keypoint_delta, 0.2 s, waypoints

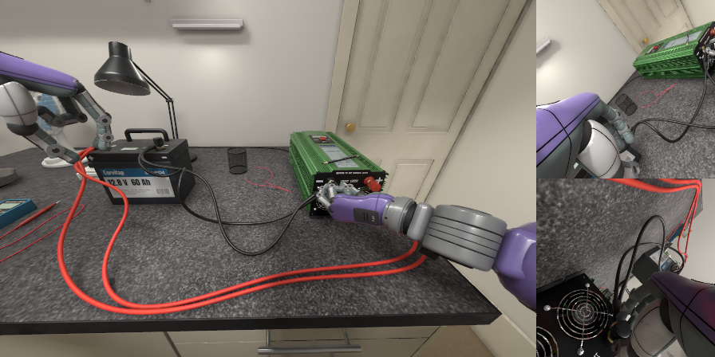R 166 230 372, -2 -1 100, -95 30 -2, 21, tips 15 29 124, 24 65 125, 6 65 125, -10 41 57. L -272 86 255, 0 98 20, -42 18 -89, 24, tips 15 -28 124, 24 -66 125, 6 -67 126, -10 -40 66. Base. Head 0 29. Camera 350, 0 48 88, 100 0 0

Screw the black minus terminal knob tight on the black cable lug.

R500501500496486500503518500t500499499i500501500m500501500r500500500 L500500500502500504498501496t500500500m500500500r500500499 B500500500
